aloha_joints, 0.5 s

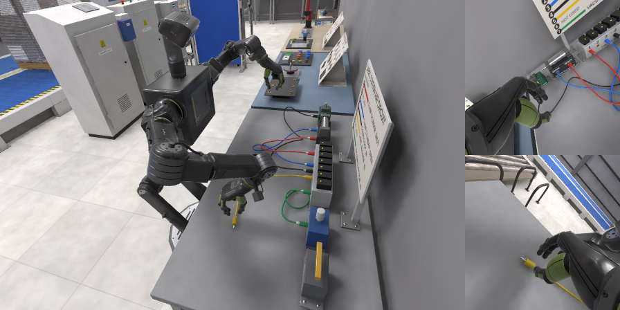R joints 108 56 -127 106 -67 98 30, 328 -333 61, 0 0 -100, -98 -22 0, 24, tips 15 27 124, 24 66 126, 6 67 125, -10 40 66, -22 39 59. L joints 136 87 -107 139 -97 87 -125, 348 310 248, -1 0 -100, -100 -7 1, 24, tips 14 -27 124, 24 -67 125, 6 -67 126, -10 -40 66, -21 -40 59. Torso joints 421. Base. Camera 542 -861 749, -28 74 -61, 95 30 -8
[2.378, 1.515, -1.867, 2.421, -1.686, 1.511, -2.179, 0.25, 0.014, -0.027, 0.124, 0.024, -0.067, 0.125, 0.006, -0.067, 0.126, -0.010, -0.040, 0.066, -0.021, -0.040, 0.059, 1.879, 0.978, -2.223, 1.846, -1.165, 1.704, 0.527, 0.25, 0.015, 0.027, 0.124, 0.024, 0.066, 0.126, 0.006, 0.067, 0.125, -0.010, 0.040, 0.066, -0.022, 0.039, 0.059, 0.421, 0.000, 0.000, 0.000]

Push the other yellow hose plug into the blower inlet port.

[2.376, 1.517, -1.869, 2.423, -1.690, 1.509, -2.178, 0.25, 0.015, -0.027, 0.124, 0.024, -0.066, 0.125, 0.006, -0.067, 0.126, -0.010, -0.040, 0.066, -0.022, -0.040, 0.059, 1.724, 0.971, -2.174, 1.784, -1.220, 1.634, 0.550, 0.26, 0.015, 0.027, 0.124, 0.024, 0.067, 0.125, 0.006, 0.067, 0.125, -0.010, 0.040, 0.065, -0.021, 0.039, 0.059, 0.422, 0.000, 0.000, 0.000]
